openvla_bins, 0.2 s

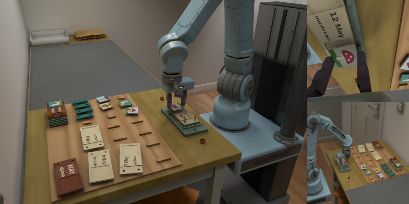R 60 9 897, 0 90 45, -92 17 -35, 43. Camera 1247, -1 -89 -45

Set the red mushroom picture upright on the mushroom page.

134 128 129 128 128 128 140
